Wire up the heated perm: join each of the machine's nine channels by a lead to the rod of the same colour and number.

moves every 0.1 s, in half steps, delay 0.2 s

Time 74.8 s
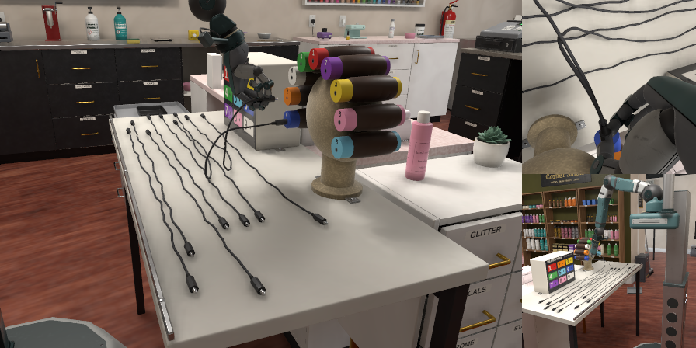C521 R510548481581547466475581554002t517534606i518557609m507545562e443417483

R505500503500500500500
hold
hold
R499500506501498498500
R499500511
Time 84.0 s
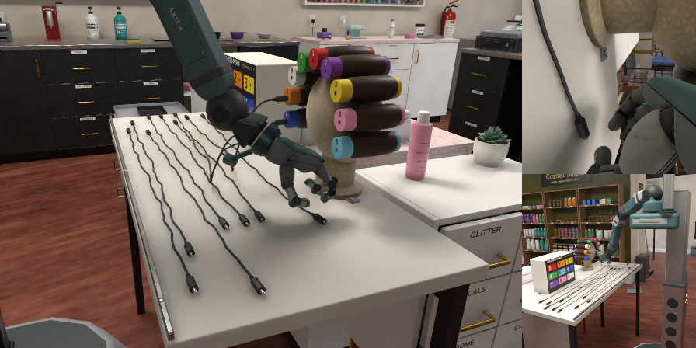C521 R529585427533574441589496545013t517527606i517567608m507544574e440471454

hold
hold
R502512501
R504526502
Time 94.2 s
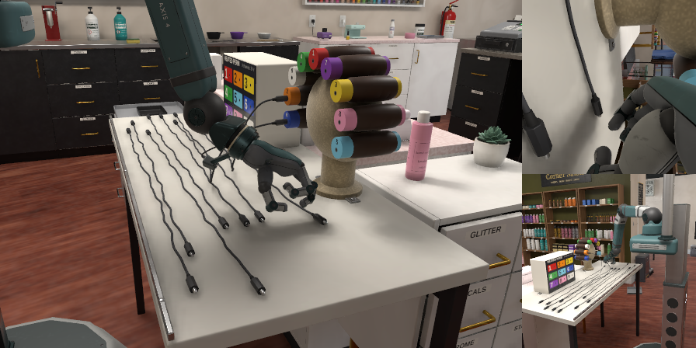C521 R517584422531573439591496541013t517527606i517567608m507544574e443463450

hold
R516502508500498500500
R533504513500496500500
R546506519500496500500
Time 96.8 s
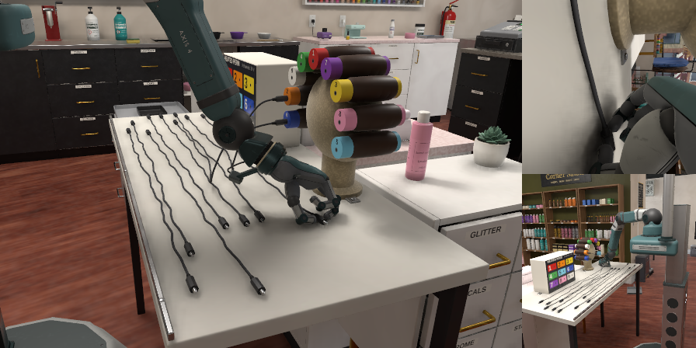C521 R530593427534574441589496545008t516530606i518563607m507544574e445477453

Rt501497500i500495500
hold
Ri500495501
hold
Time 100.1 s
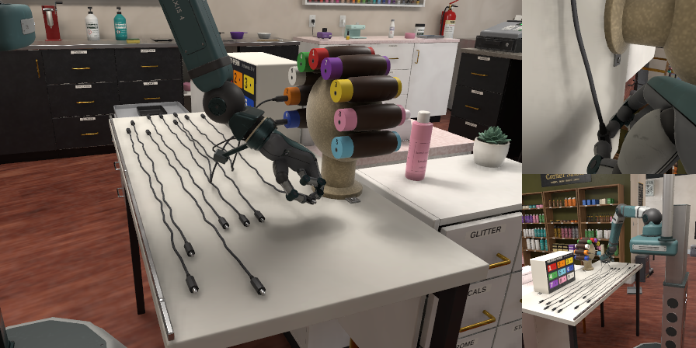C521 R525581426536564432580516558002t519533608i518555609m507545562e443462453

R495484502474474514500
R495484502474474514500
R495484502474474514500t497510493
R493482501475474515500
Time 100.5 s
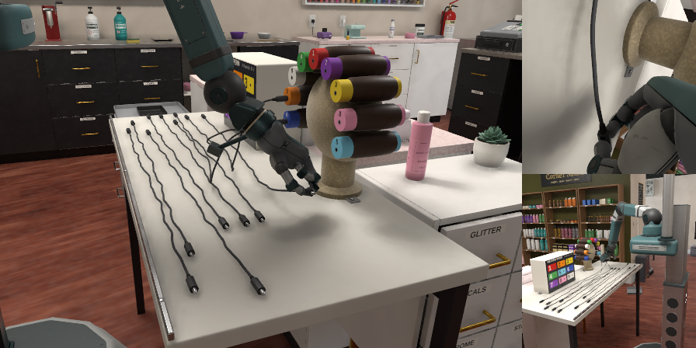C521 R523577427544554428563539567002t519533608i518555609m507545562e443458454

R494482499475474515500
R494482499475474515500
R494482499475472515500
R494482499475472515500
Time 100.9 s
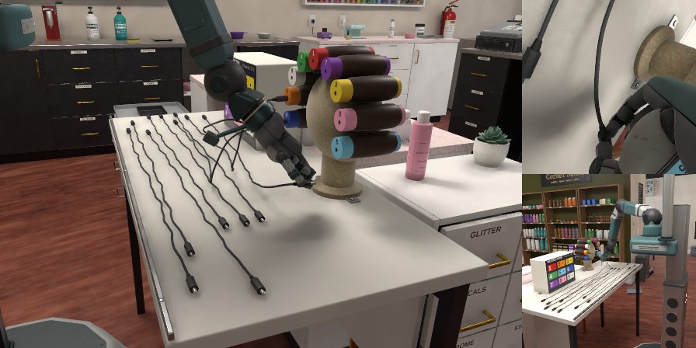C521 R523573427551547428548555569002t517533607i518556610m507545562e442454455

R496480498476472513500
R495482497476472513500
R495480497476472513500i503485489
R496478498476470513500
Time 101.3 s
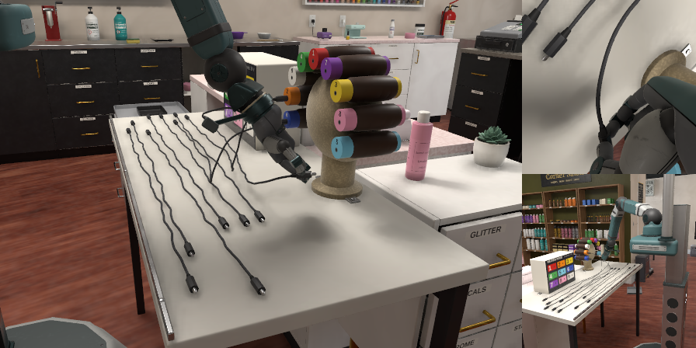C521 R522569427561540432527570566002t517533607i518556610m507545562e441450455

R496478498477470516500
R496478498478470514500
R497480496478470514500
R499478497478470514500
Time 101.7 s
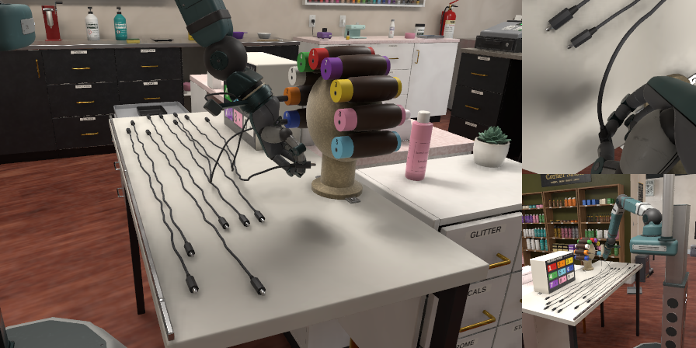C521 R522565427571536440506582557002t515534607i520556610m507545562e439446456

R503480499481472513500
R510482502481472511500
R527488508485476508500
R540496514490482507500
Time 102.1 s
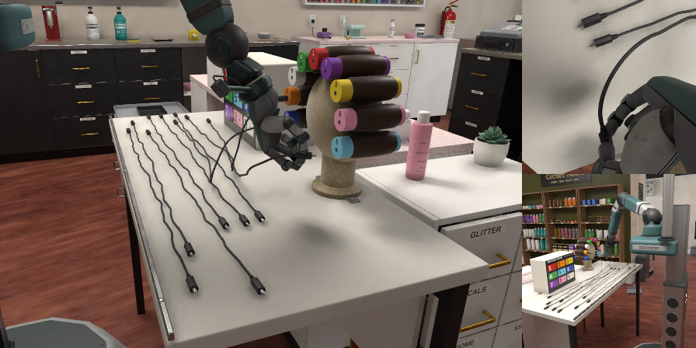C521 R522561428579535450488589544002t515534606i520556610m507545562e438443456

R540502514496488505500
R530502512497494501500t502508495
R516502508
R505500503
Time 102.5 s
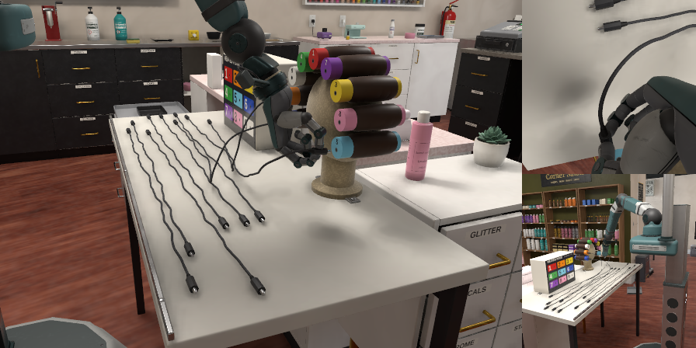C521 R530560431583536457481590538002t515534606i520556610m507545562e440446457

R500500500500500500500
hold
hold
R499502506499500497500
R499504511500498496500
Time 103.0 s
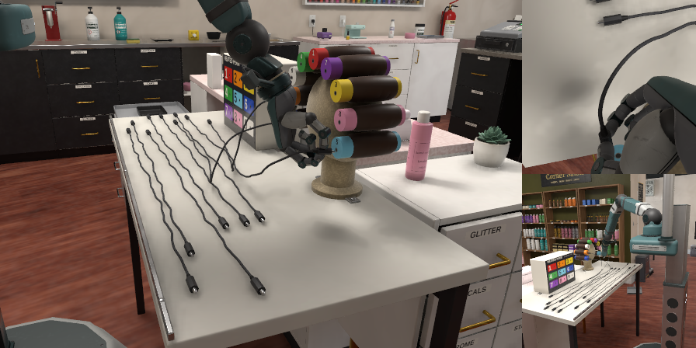C521 R531560431583535457481591538002t516534607i520556610m507545562e440446457

R499504513500498496500
R499502511500500496500
R503502508
R506502505
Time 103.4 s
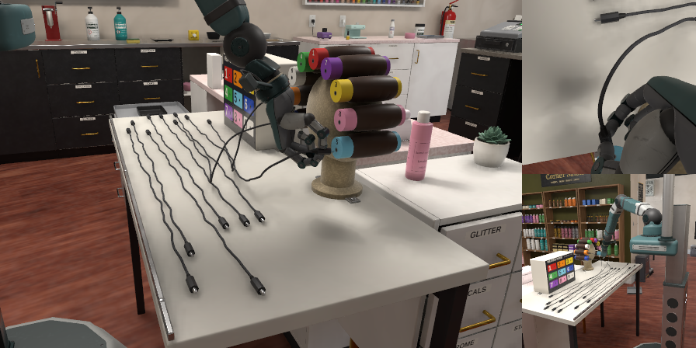C521 R531561433584533457484591538002t516534607i520556610m507545562e440447458

R509500504
R509500504
R509502504498496490500
R509504504493494481500
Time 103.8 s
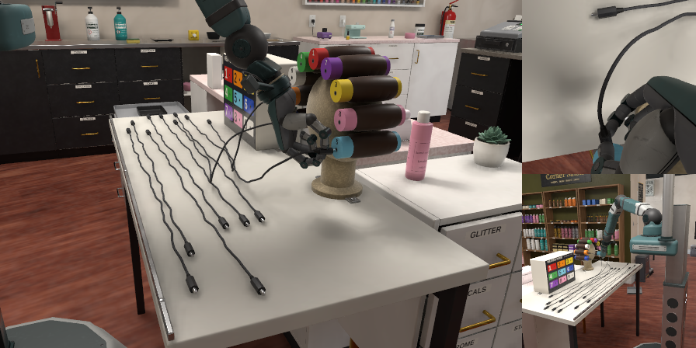C521 R532561434584533457484591538002t516533607i520556610m507545562e441448459

Rt503511494i503483487
Rt502514492i503481485
Rt502517490i504479483
Rt501520487i505478482
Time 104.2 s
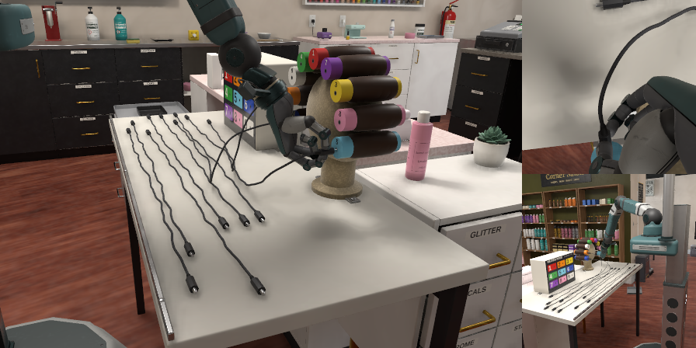C521 R533562434588525459490593535002t519532608i519555609m507545562e441449459

Rt501522485i506476481
Rt501523483i506476479
hold
hold
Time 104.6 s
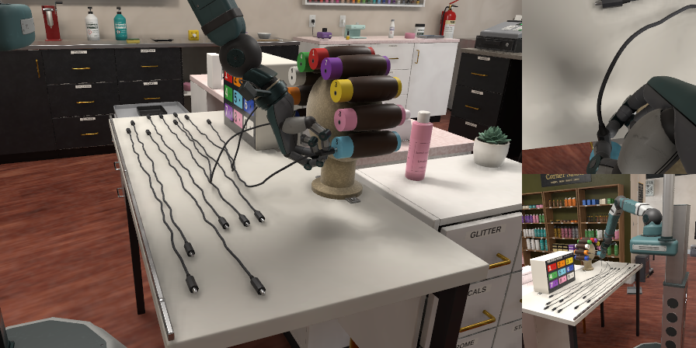C521 R533562435588525459490593535002t520532608i519555608m507545562e441449459

R505498498500500504500
R505496498501498512500
R507496499501498516500
R507496499501498516500
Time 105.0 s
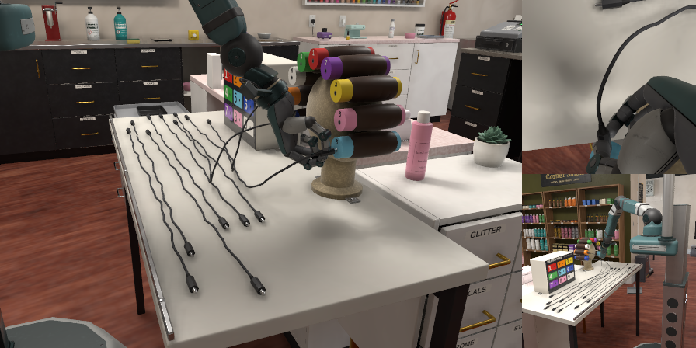C521 R533562435587529459485592535002t520533608i519555608m507545562e441449459

R509498500501498512500
R511498501
hold
R511498501t498523483i506476480
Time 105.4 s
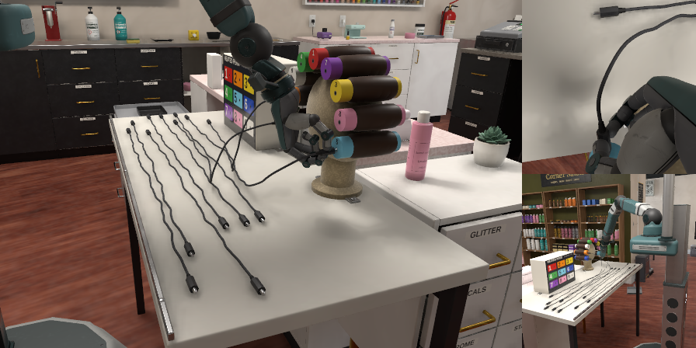C521 R533562435585535460479591535002t522533608i519555608m507545562e441449459

hold
hold
hold
R511496501502500505500
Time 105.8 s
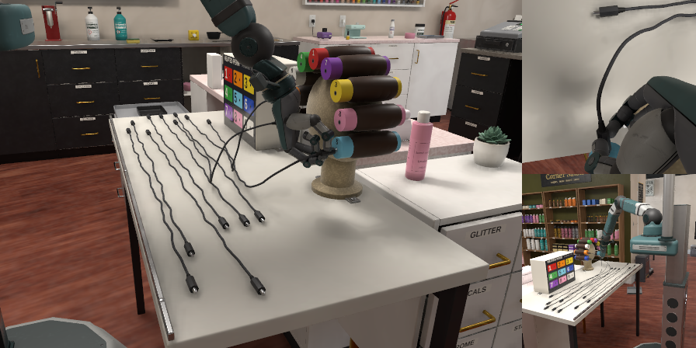C521 R533562435585535460479591536002t522533608i519555608m507545562e441449459

R513496501501500512500t497523483
R515496501502498514500
R517498501502498514500
R517498501
R516496503500498504500t495522483i505476482
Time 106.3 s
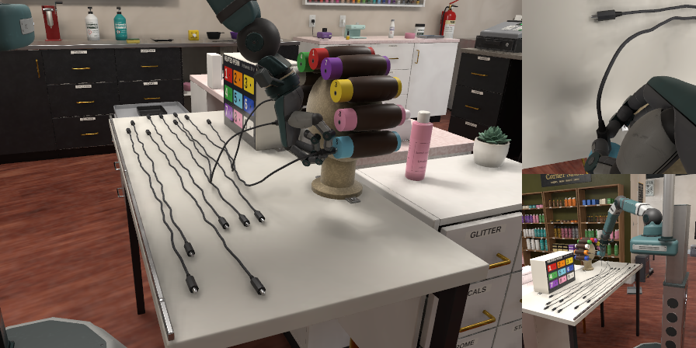C521 R534562435582543461471588537002t523533608i519555608m507545562e442450459

R514496504
R514498504500500500500
R512498503i505476481
hold
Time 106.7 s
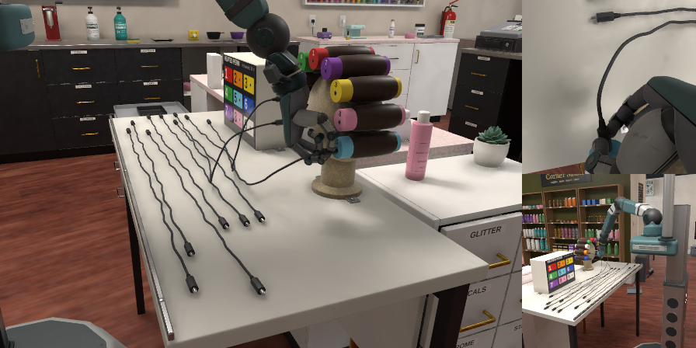C521 R535562435580546462468587537001t523534607i519555608m507545562e442451459

hold
R506500501
R502502501t498517488i504480486
Rt498507496i501492496
Rt500499500i500501500
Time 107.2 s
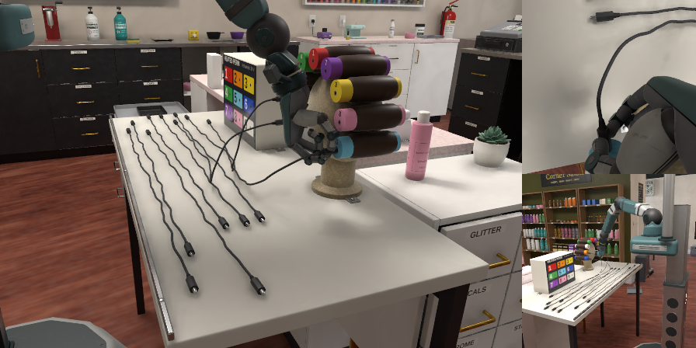C521 R535562435581545462468587537001t523533607i519555608m507545562e442450459

Rt500497500i500503500
Rt500495500i500505500
Rt497492500i499511500m500499505
Rt495493500i499508499m500500507
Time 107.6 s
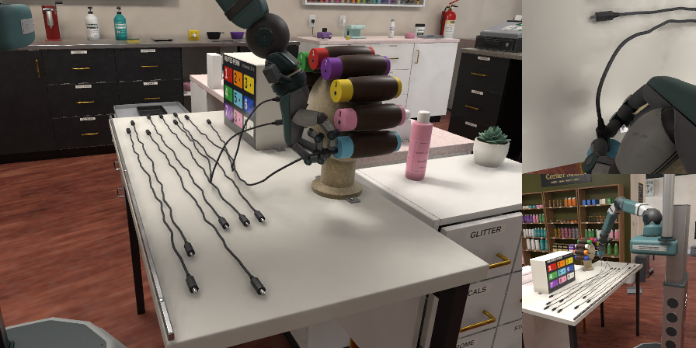C521 R535562436581545462468587537006t523530607i519557608m507545562e442450459

Rt494498499i499505500m499501507
R498498499t496503499m499500506
R496494505t496504499m500499505
R490490511500498500500t496504499m500499504
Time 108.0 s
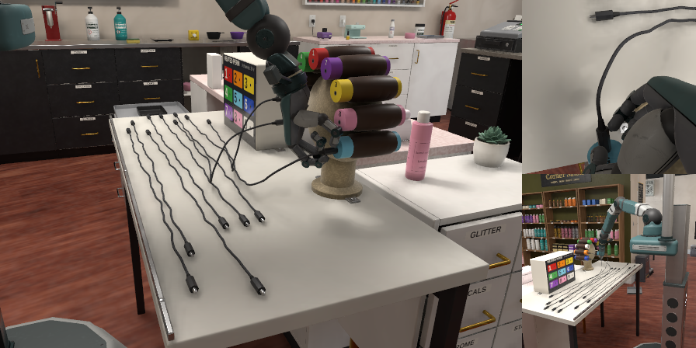C521 R535562435581545462468587537014t519526607i518565608m506545570e442450459

R482484514
R472478513
R455462506t501500500
R439452498500504500500
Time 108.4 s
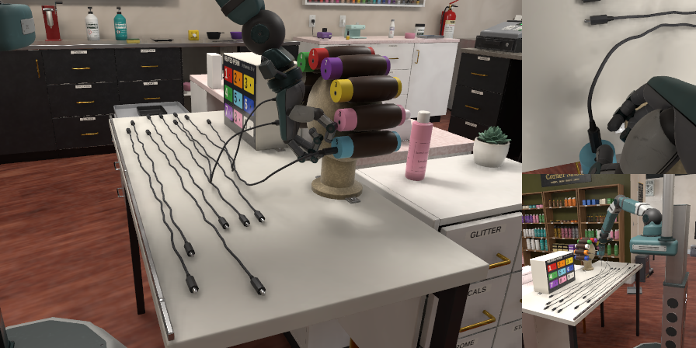C521 R530558438581545463468587537010t516530606i518566608m506544574e440445460

R434450489505512498500
R443458489509522495500t500493501i499506500
R464472492514530493500t498484505i497517506
R481486498518532491500t499482513i498523517
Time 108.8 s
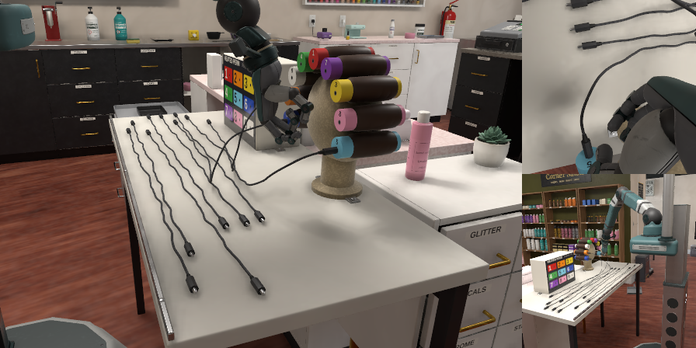C521 R518549437578545456475586544015t517526607i517569608m506544574e434432460

R489492499519534489500t499480516i499516515
R491492500519534489500t501488512
R493490501519532489500t501493506i500502502
R493492501518532491500t500498502
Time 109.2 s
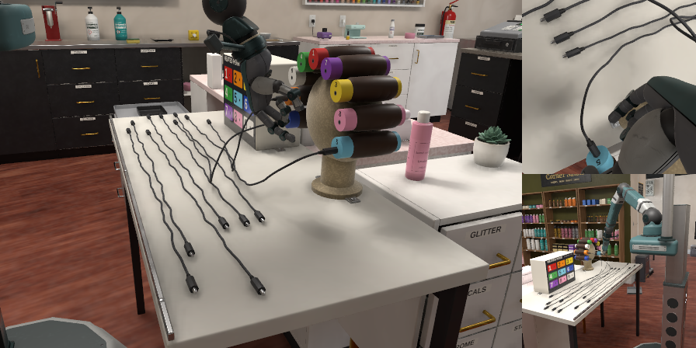C521 R516547436570545445491582557046t516506622i515589625m506544574e431428461

R495494502520532490500t499499501
R495494502520532490500
R496496503520532490500
R498500504520532490500
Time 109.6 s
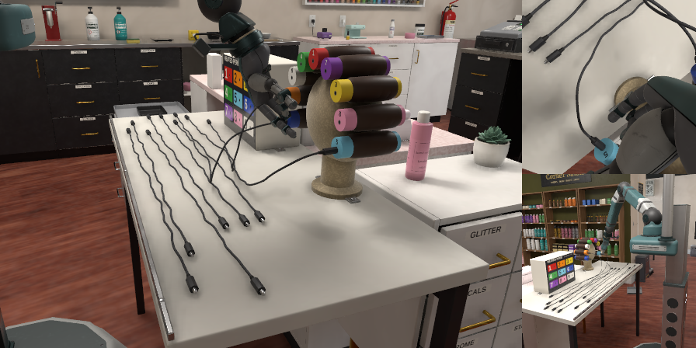C521 R514546436560548437512573567049t516503625i515590625m506544574e430427461

R498506504520532490500
R500508504521530488500
R500508504523530489500
R500508504523530489500
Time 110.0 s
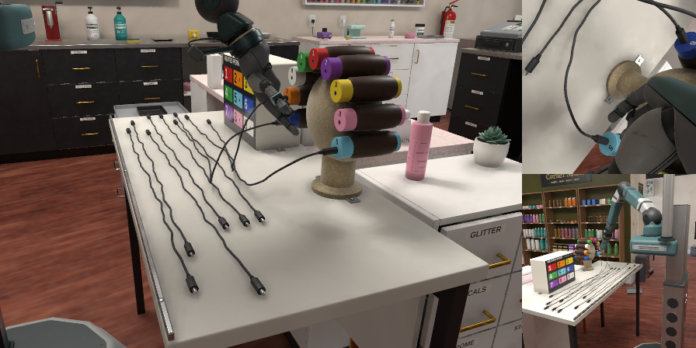C521 R513547437549554432533561572049t515503625i515590625m506544574e430427461

R500508504523530489500
R499508502523530489500
R499508502523530489500
R498506499523530489500
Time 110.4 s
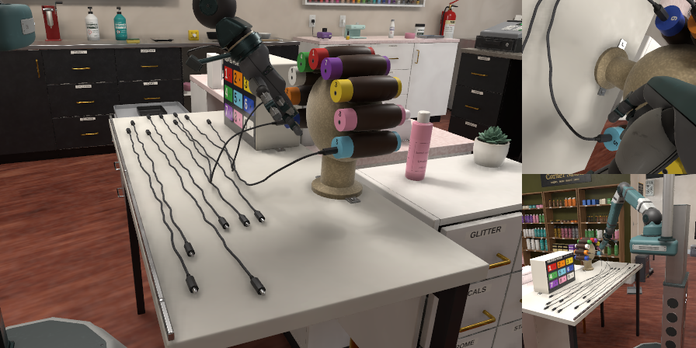C521 R513549437539561432553546571049t515503625i515590625m506544574e431428461

R498506499523530489500
R497506496523528489500
R497508496523528489500
R497506496523528489500
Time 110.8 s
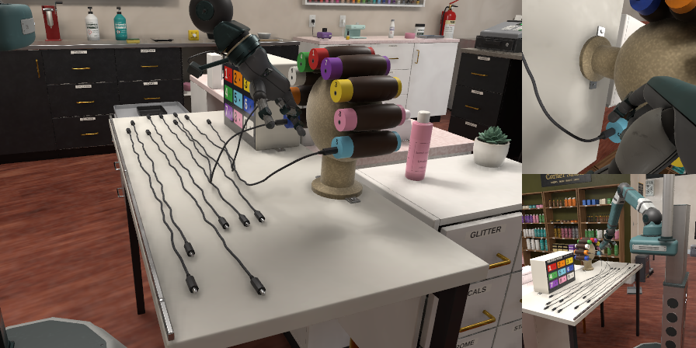C521 R512551437529571436573527563049t515503625i515590625m506544574e432429460

R496506494525528490500
R494506493525530490500
R495506491524530487500
R493506490524528487500
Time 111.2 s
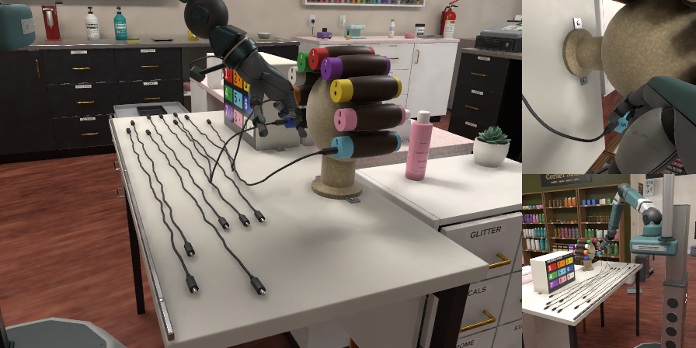C521 R511552436523578442585513552049t515503625i515590625m506544574e432429459

R493508490524528487500
R492508489524528487500
R492512489526528488500
R490522489525526490500
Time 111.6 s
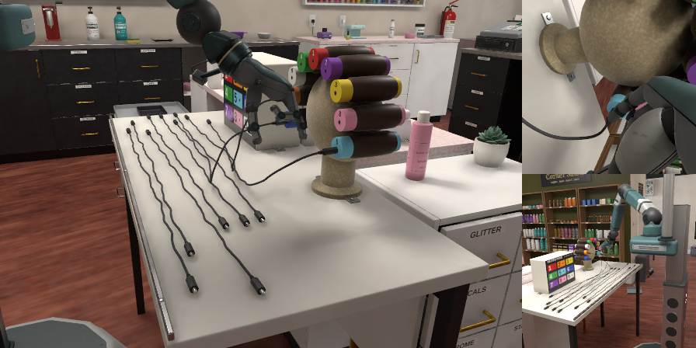C521 R510554435520585452594497534049t515503625i515590625m506544574e432430457

R490546489523524489500
R492570489519520489500
R494578493512514493500
R497572496
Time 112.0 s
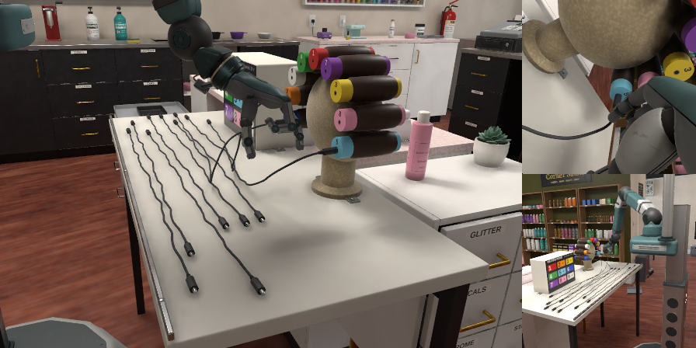C521 R508565433520591463598484514049t515503625i515590625m506544574e435437454

R498556499503502499500
R499540502
R500520500
hold
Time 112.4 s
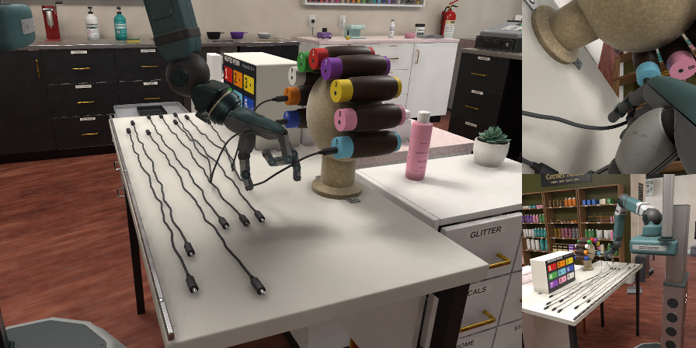C521 R507575432520591465598483512049t515503625i515590625m506544574e439448452

R500500500
hold
R500502500
R500514500
R500530500
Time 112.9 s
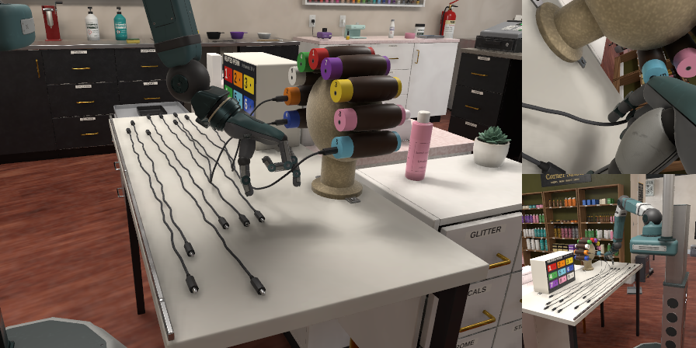C521 R507576433520591465598483512049t515503625i515590625m506544574e440449452

R502542501
R502546501
R500538500
R500528500
